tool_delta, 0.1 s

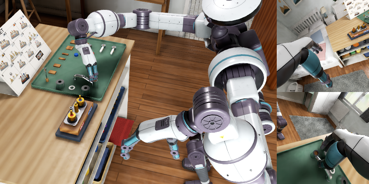R -193 1001 1189, 0 100 0, 39 0 -92, 45, tips 21 25 153, 33 91 154, 9 91 154. L 84 698 488, -1 100 0, 100 1 -6, 119, tips 21 14 152, 30 -130 154, 6 -130 154. Camera 1927, 4 68 73, 100 -6 0

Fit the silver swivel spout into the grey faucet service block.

R502501502500500500501t500500500i500500500m500500500 L500500500500500500500
